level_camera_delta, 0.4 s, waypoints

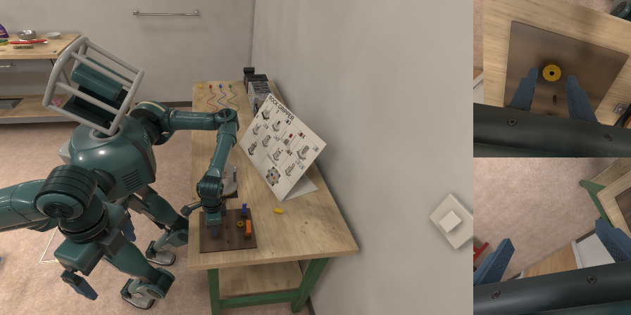R -230 488 237, 0 100 0, 29 0 96, 110. L -60 771 505, 0 100 0, -16 0 99, 38. Base. Camera 820, 2 66 75, 100 -3 0

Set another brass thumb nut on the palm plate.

R500500500 L499519500500501500499 B500500500
